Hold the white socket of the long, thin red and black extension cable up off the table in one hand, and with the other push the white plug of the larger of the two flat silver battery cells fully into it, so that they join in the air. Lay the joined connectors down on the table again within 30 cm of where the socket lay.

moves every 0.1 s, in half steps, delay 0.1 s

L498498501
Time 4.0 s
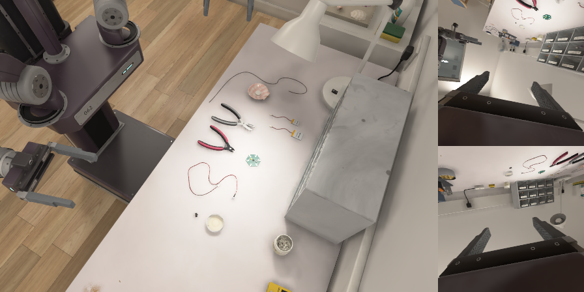C561 R423657317598507482518507598110e359593352 L504634431493507401599507493110e454602482

R504500500498498505500 L502502499504502496500
R512504501494496514491 L506506495513504491491
R525510505486494527500 L513512491524506481500
R538516506481490538482 L519520488533508472482
R550518506475486544500 L523528484537508466500
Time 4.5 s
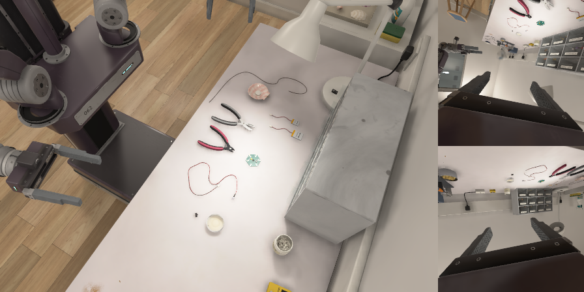C561 R427659317597519485512516598092e362591356 L506636430491520402600499490092e454602481

R559522507471482545491 L529534477539510461491
R566526507468478543500 L532540471534510456500
R572530509467476541491 L537550466529512450491
R577532511466472539500 L541558462521514447500
R580532512467470537491 L544566458515518448491
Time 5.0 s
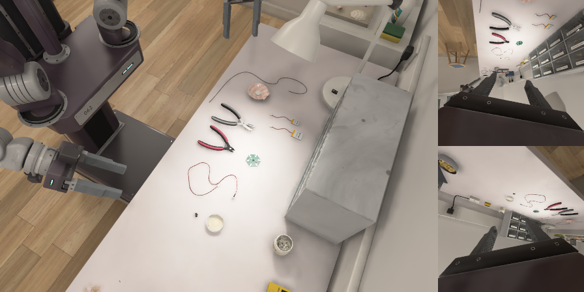C561 R444666319585552492483541589074e370587368 L515647422496551414591466475074e455601475

R580534514466468535500 L546572457510520448500
R582536513465468533491 L545574455505520446491
R583538515462468532500 L543574456504520445500
R585540514461468530491 L541576457504520445491
R585540514460466527500 L540574458509518446500
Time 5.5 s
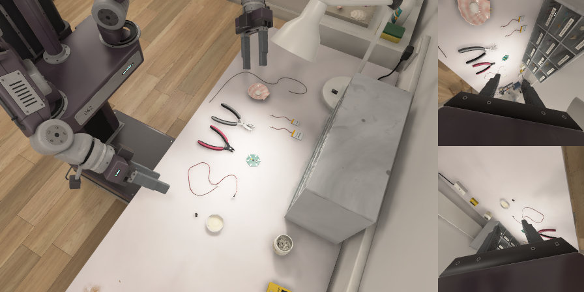C561 R466676322567574494445555563047e382589366 L527667411506556418559431457047e461607469

R588542515458466523491 L537572462514518446491
R588546515456466519500 L533568463519518448500
R589548514455466518491 L531564467523518451491
R587548513457464517500 L527560469529520455500
R582548513458464519491 L526556471532522457491
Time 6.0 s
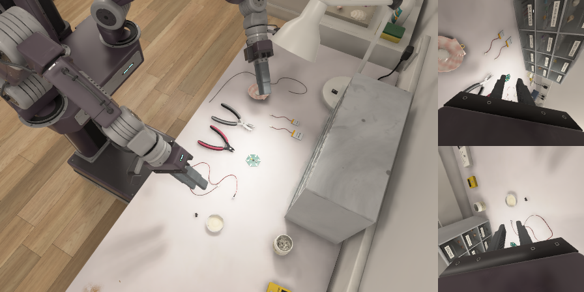C561 R489687326555582482421558520029e401598364 L536685401519563424514422439029e466613461

R572548509458466523500 L522550473536524460500
R561546506457472526500 L520544477538524463500
R547542501454480529500 L516540479542524468500
R536536500451488531500 L514536479543522470500
R525528497450496529500 L513532482544520472500
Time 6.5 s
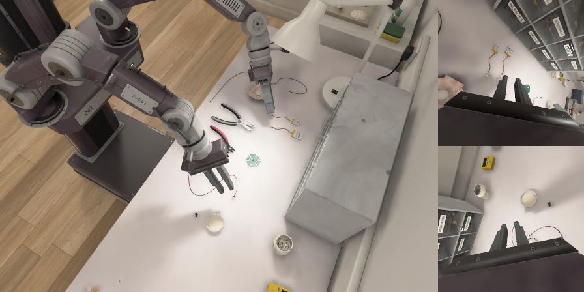C561 R506699328542583463409537480020e420614368 L542698394527578444476449417020e468618452

R517522494451502527500 L511528486543518474500
R510516493453506523500 L508522489539516476500
R504512494458508519500 L505516491536512478500
R500508496466508512500 L504510494529508481500
R498506496475506508500 L503506496523506484500
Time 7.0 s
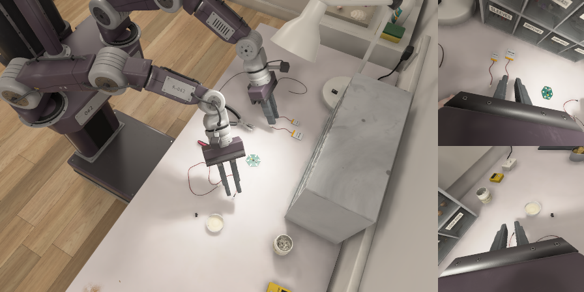C561 R510703327524569432404507473020e433635379 L545704391539586468456487411020e466622441

R498504496483504506500 L499504498517506489500
R496502497488504504500 L499502498510504493500
R496502500492502502500
R496500500 L498500501502500499500
hold
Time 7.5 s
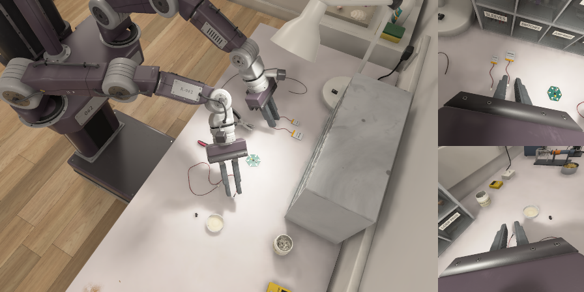C561 R510705326519561423403500476020e436647382 L546705390544586475452499412020e464623437

hold
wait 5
L496496500
R496496500
L496496500
hold
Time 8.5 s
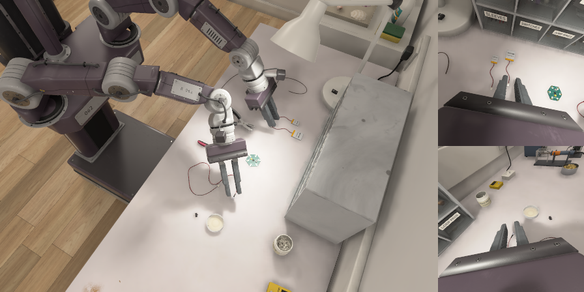C561 R510704326519561423403500476020e436646382 L545705390544587476452500412020e464623437

hold
R497498499500500500497 L498498501500500500494
R497504499 L498504501502500504500
R496508497 L501510502504498507500
R498516496 L504516500508498512500
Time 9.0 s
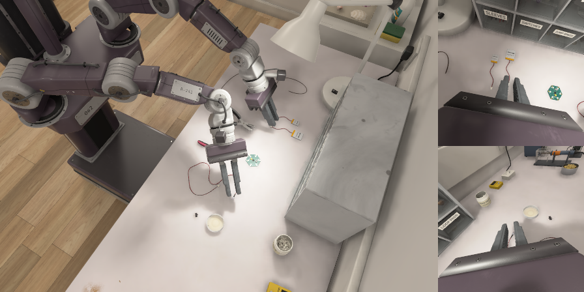C561 R510705326519561423403500476017e436647382 L545706390542588477452499412014e464623436

R497520495 L504520500510498515500
R497522495 L504522498507498514500
R498518496 L502520499505498511500
R497514499 L498516501504500507500
R496510500 L496512502
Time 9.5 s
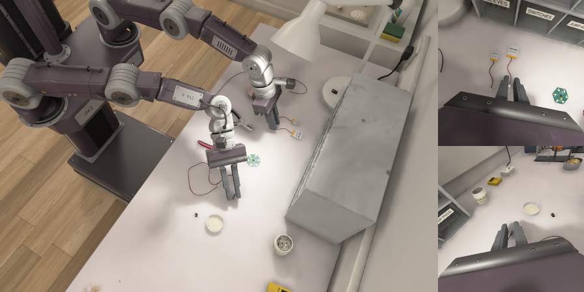C561 R511710325519561423403500476017e436651382 L547711390532593483454500411014e469639434

R496508500 L496506502
R498504501 L498502501
R510500502500492500500
R521498503500486500500
R523498502500484500500
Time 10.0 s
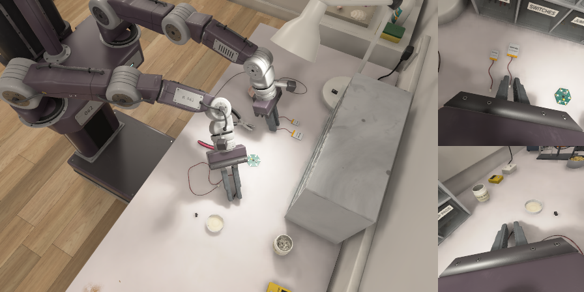C561 R512712325521561424404500473017e436653381 L547713390531593483454500411014e470643433

R521498501500484500500
R516496501502488499500
R510498502502492499500
hold
R500498500
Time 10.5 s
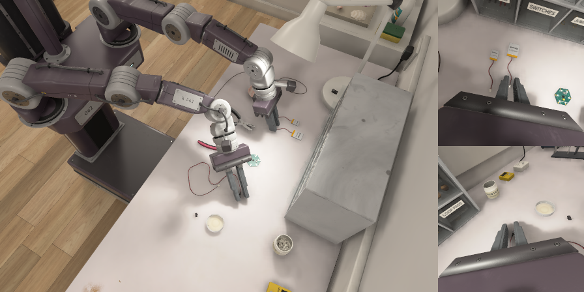C561 R517712326529562427407500463017e436652380 L547713390532593483454500411014e470643433

hold
hold
hold
R502498513500496500496
R507498523500492500500
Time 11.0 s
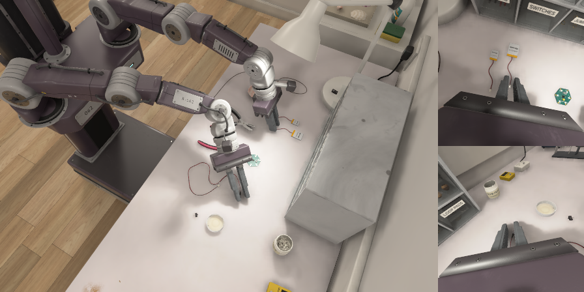C561 R518712326529562427407500463017e436653380 L547713390532593483454500411014e470643433

R510498524499490498500
R512498519499490498500
R512498516500492500500
R511498517500492500500
R508498516500492500500
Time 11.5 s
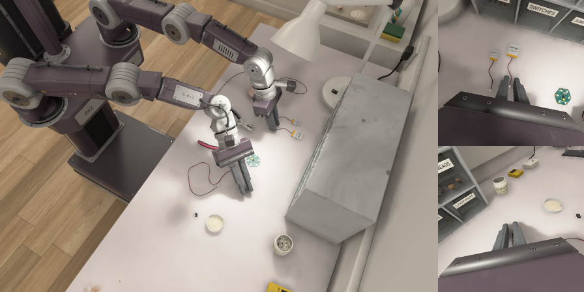C561 R521712331535562429411500455013e436651382 L547713390532593483454500411014e470643433

R504496513500494500500
R501498506
hold
hold
hold
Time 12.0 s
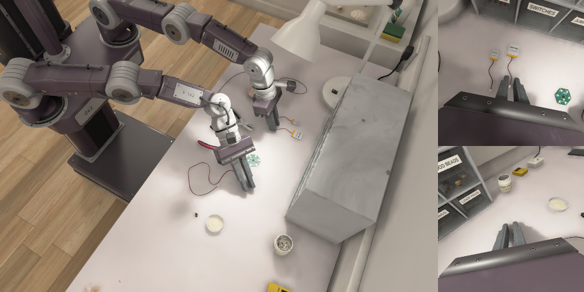C561 R523712333537562431412500452013e436651383 L547713390531593483454500411014e470643433

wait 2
R496498502 L496500500
R496498504
R494498505
hold
L495498503
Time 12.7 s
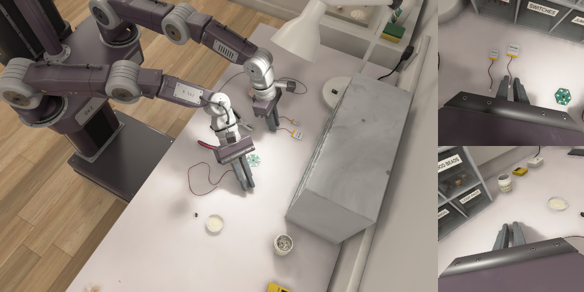C561 R522712334538561431412500452013e436650384 L547713390532593483454500411014e470643433

R496500502
hold
L497498499
hold
hold
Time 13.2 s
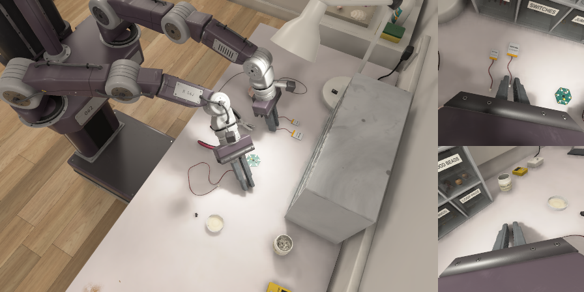C561 R522712334538561431412500452013e436650384 L547713390532593483454500411014e470643433

L496498502
hold
hold
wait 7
L498498501
hold
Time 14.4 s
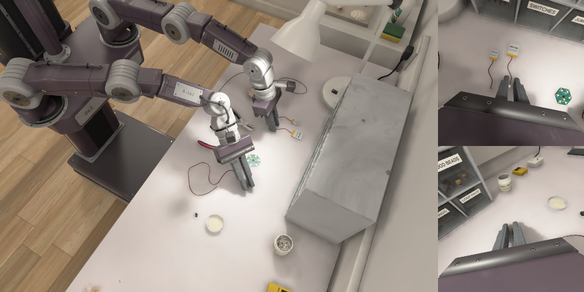C561 R522712334538562431412500452013e436650384 L547714390532593483454500411014e470643433

hold
hold
hold
hold
hold
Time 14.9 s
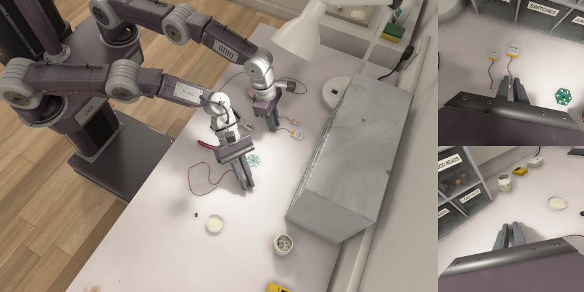C561 R522712334538562431412500452013e436650384 L547714390531593483454500411014e470644433

R497498499500500500487 L496498502500500500486
hold
hold
hold
hold
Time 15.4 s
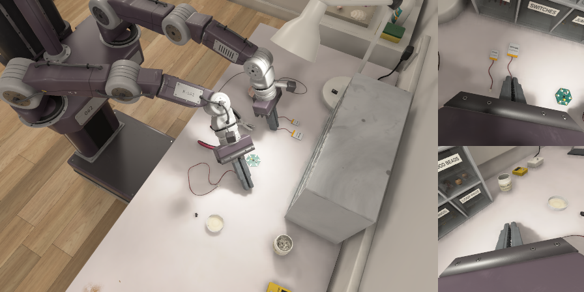C561 R522712334537562431412500452005e436650384 L547714390531593483454500411004e470644433

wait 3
R497490499509494496500 L496492500491500504500
R496482500519490493500 L496486502478498511500
R491472500531488491500 L495474503465496515500
R489466501539488489500 L493464504456492519500
R484456499547492486500 L493454504449488523500
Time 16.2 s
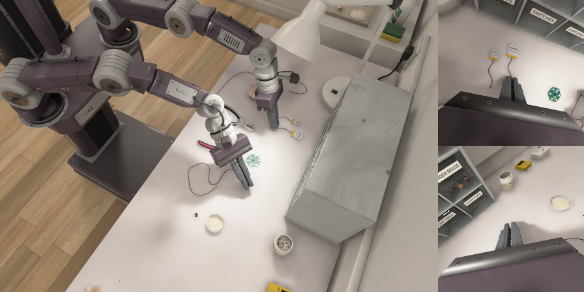C561 R522709334545569444416512447005e434638380 L547710390524591468456480412004e472641438

R479450502550496484500 L490448503445484525500
R471444505551500481500 L487440500446482527500
R465438506550506480500 L482432495448482530500
R458434505547512479500 L475428490452484533500
R453434510548514481500 L467426483456484537500
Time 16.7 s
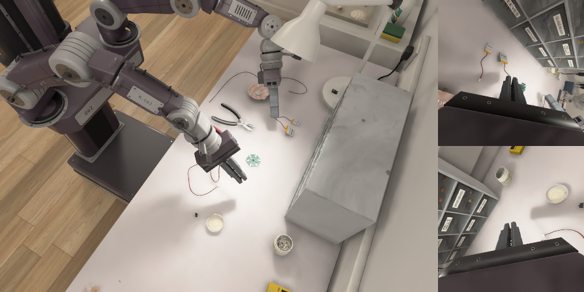C561 R515695335558578476421547461005e422616369 L544696390512572432480434427004e475634451

R448436512549516482500 L454426469464484545500
R446438513550514484500 L441430458471484550500
R444442514550512484500 L428438444484486553500
R444446517551512481500 L419450435494486552500
R446452518551512481500 L416466430503486547500
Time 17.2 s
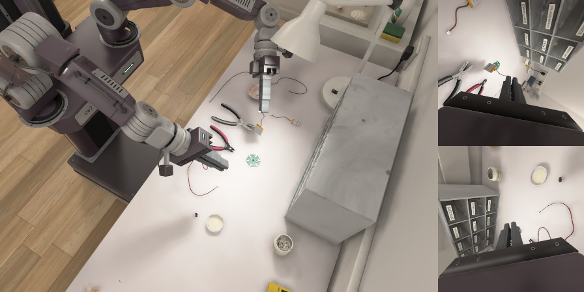C561 R502680338568573500427568497005e406602365 L530679380498555417522419446004e473627453

R451456518553512485500 L415478428507486541500
R455464518553508489500 L415490428509486536500
R461474517553504494500 L415498428510486533500
R471486514552500501500 L419506431508486534500
R478494511548494507500 L424510433503486534500
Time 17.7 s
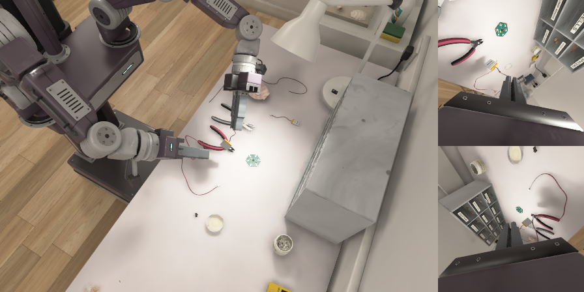C561 R490671342576561524435567535005e396597361 L509675361489558419555436446004e463616444

R488500508541490511500 L435510441500490531500
R495502507533488513500 L442510451497492530500
R499504507523488511500 L455508464494494528500
R500506504515490508500 L468506476493496521500
R501504502510494506500 L479502486494500514500
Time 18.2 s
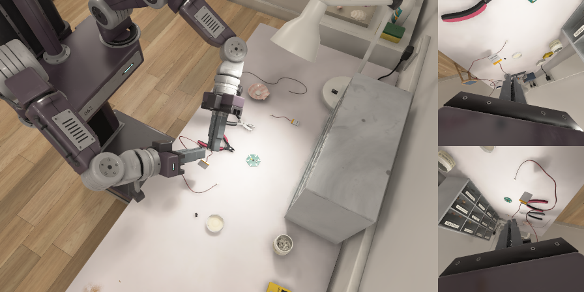C561 R488672343566557548425547547005e401605351 L494678347480553417575454453004e459616436

R501502502506496504500 L488500493495500509500
L495498498498500505500
hold
R499498503500500500500
hold
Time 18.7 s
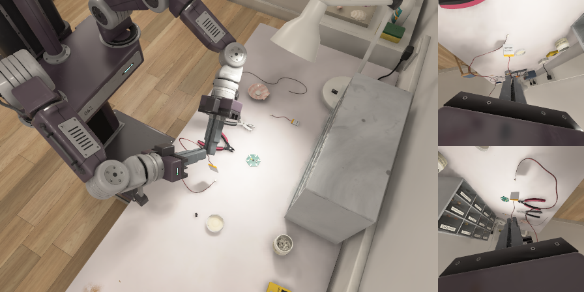C561 R488673343564557552423543547005e403608348 L492679345477550416578458454004e459618435

hold
hold
hold
hold
hold
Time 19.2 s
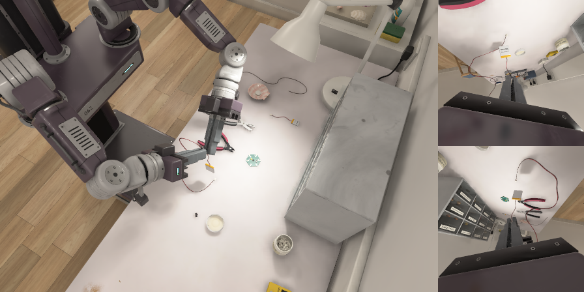C561 R488673343564557553423543547005e403609348 L492679345477550416578457454004e459618435

hold
hold
R499498503
hold
hold
R499498503 L499492503507494505500
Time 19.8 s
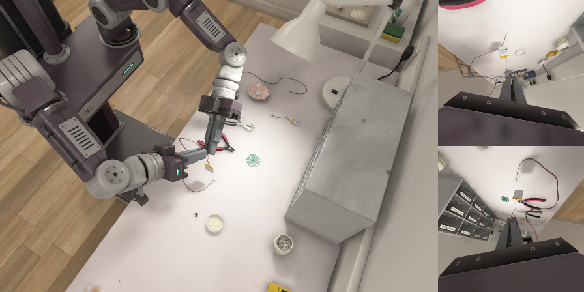C561 R488673343564557553423543547005e403609348 L492679345477550416578457454004e459618435

L499486503514488511500
L495484503516488510500
L493488504513492505500
L495492503
L496494502503498501500
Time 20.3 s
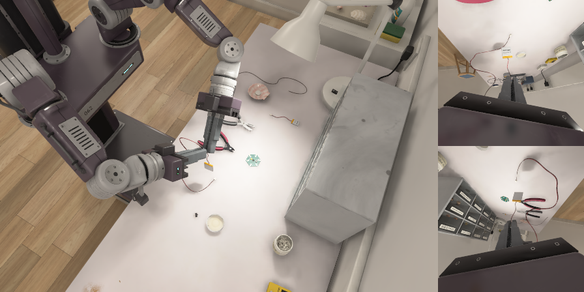C561 R488673343564557553423543547005e403609348 L492676346480557420583467456004e457614435

L497496504
L497496504
L497496504
L497496504
hold
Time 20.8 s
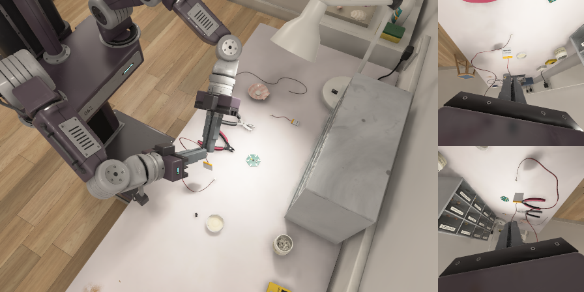C561 R488672343563556553423543547005e403609348 L491676346481558421584468456004e456613435

L497498504498502501500
L497498504495504498500
L499498503491504495500
L498498501489506496500
L499496498487506497500
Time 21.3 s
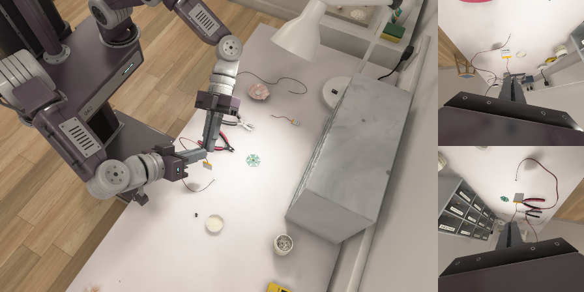C561 R488673343563557553423543546005e403609348 L491676346480555419583465456004e456613435

L499496498488506495500
L501496497488506495500
hold
hold
L499498503500500500500
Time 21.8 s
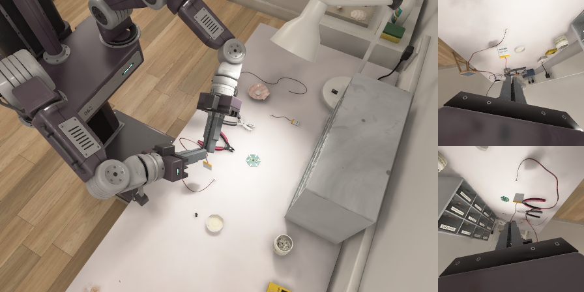C561 R488672343564557552423543547005e403609348 L491675345478548415579458455004e458616435

L496498502
L496496502
L496496502
hold
R499498503
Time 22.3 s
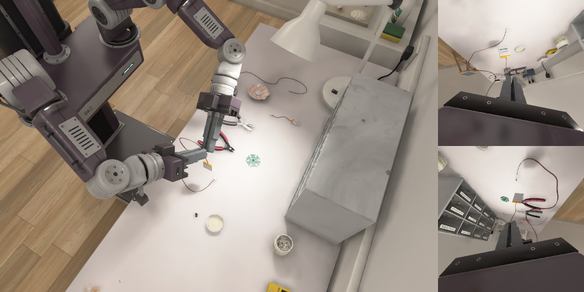C561 R488673343564557553423543547005e403609348 L491675345478548415579458455004e458615436

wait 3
L496496502
L495494503
L492490502
L491488500
L491488500
L491488500
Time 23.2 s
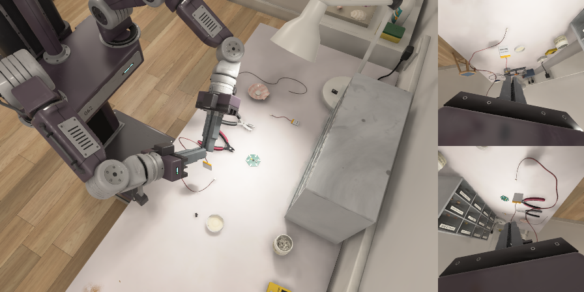C561 R488672343563556553423543547005e403608348 L491674345479549415579458456004e457614436

L489486501
L489484501
hold
hold
L491488500
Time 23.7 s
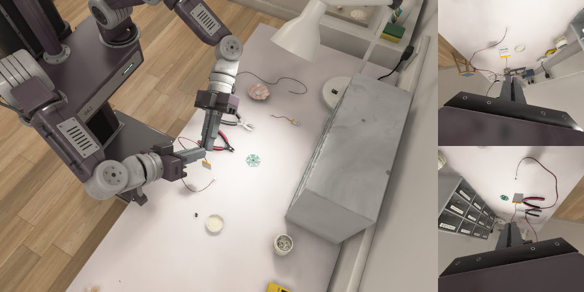C561 R488671343563556554423543546005e403608348 L490673345479550416579458456004e456613436

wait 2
L494492501
L497498499
L500502500
L501504502
L501504502
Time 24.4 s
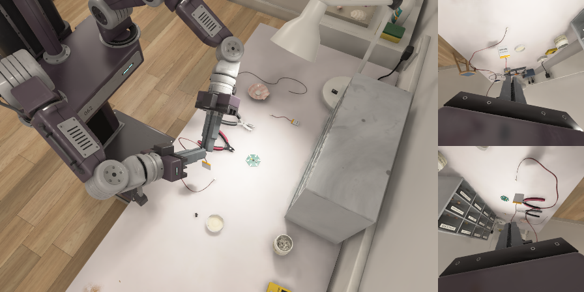C561 R488672343564556553423543547005e403608348 L491674345478549415579458455004e457614436

L501504502
hold
L499500503
hold
hold
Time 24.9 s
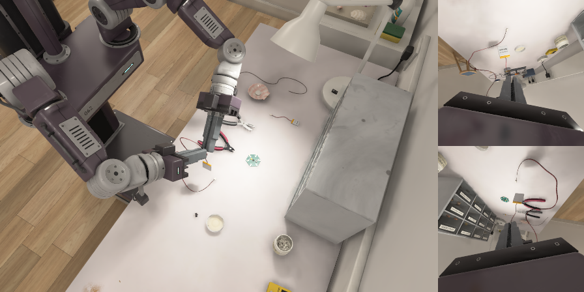C561 R488673343563557552423543547005e403608349 L491675345478548415579458455004e458615436

hold
L498500501500500500517
hold
hold
hold
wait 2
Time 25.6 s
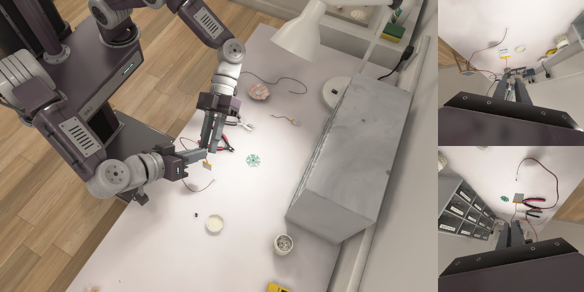C561 R488672343564557553423543547005e403609349 L491675345477548415579458455021e458615436

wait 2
L504490518
L509482536
L517474556
R501498502 L522472572
R508500498492504497500 L528472580
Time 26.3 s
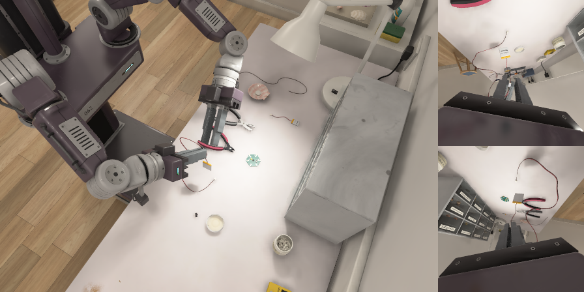C561 R488673343564557553423543547005e403609348 L493672352478548415579458456021e458613439

R520500495481508494500 L531478581
R534500488469512491500 L534484582
R547500481460514491500 L535488581
R555500480452512493500 L535492576
R556502479447508497500 L534496568
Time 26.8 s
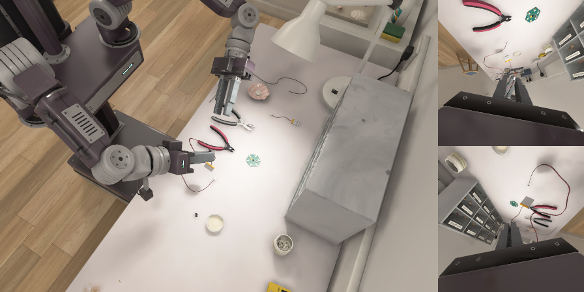C561 R495673340570562536429556542005e403605353 L502667372478548415579458456021e461610450

R556504477445504501500 L527498556
R552508479446502504500 L521498543
R547514481445500507500 L512498530
R541518484446496509500 L506498517
R533526490447494511500 L502498508
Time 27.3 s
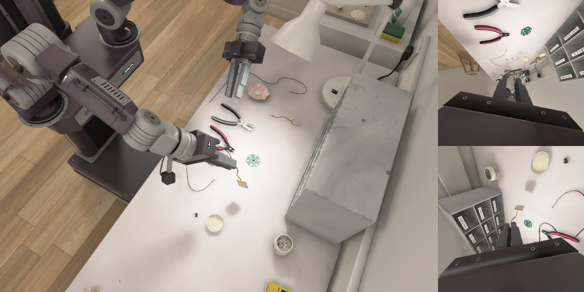C561 R509676335569572503428568514005e409605362 L509667386478548415579458455021e465613456

R525536497446492513500
R515544504447490515500
R506550508450490516500
R496556515451488518500
R487558520452484519500
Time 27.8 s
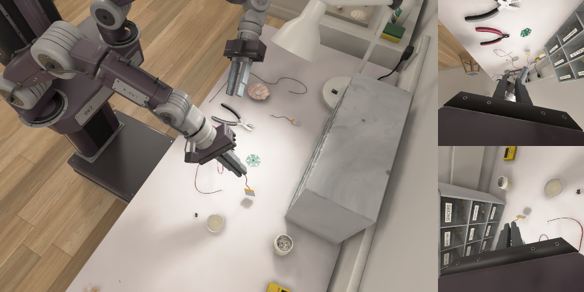C561 R515686335561575473421557477005e417610370 L509667387478548415579458455021e465613457

R479560521453482519500
R474560524457480517500
R472554525462480514500
R471550523466482512500
R475544521469488513500
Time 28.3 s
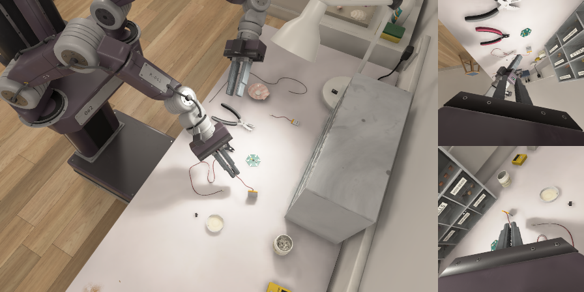C561 R511702341556569454420529447005e423615379 L509667387477548415579458455021e465613457

R479538517471492514500
R487528511478498513500
R491520504486502512500
R494512501492504511500
R496506502495504507500
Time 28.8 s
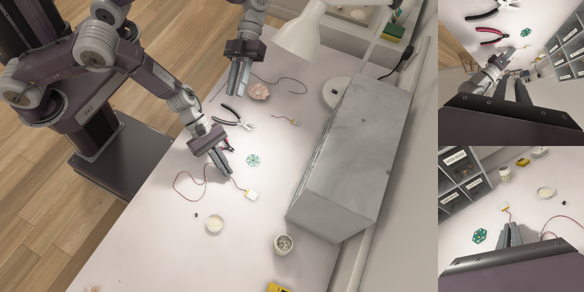C561 R507711345551564442422506438005e428622385 L509667387478548415579458455021e465613457

R496500502497502504500
hold
R497498499
hold
hold
hold
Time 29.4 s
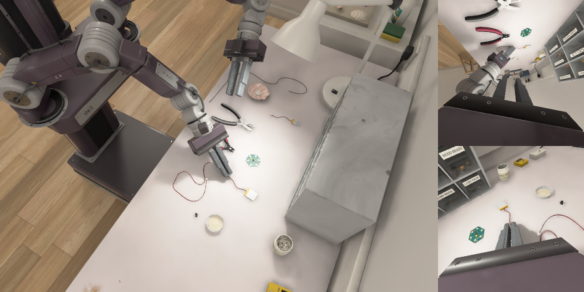C561 R506712345547565440420502439005e428623386 L509667387477548415579458455021e465613457

hold
hold
R498498496 L496498497
hold
hold
R497498499
hold
hold
R497498499500500500525
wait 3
